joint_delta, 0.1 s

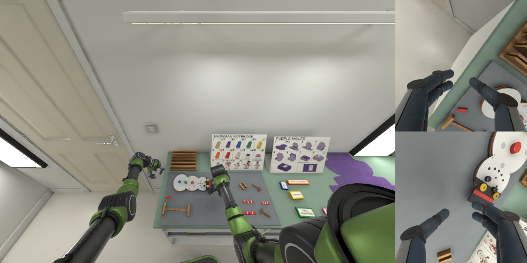R joints -1 4 87 -12 -111 -19, 487 -234 936, 29 2 -96, 90 32 28, 41, tips 0 -30 146, 12 28 147, -12 27 147. L joints 0 39 34 42 -67 90, 682 158 949, 0 0 -100, 27 -96 0, 28, tips 0 23 145, 12 -22 147, -12 -22 146. Torso joints 837. Base. Camera 116 -18 1849, 72 -16 -68, -21 -98 0

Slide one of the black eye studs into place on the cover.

R428639310367530292481t500510499i500492500m500492500 L500501499501500499501t500500500i500500500m500499501 B500500500
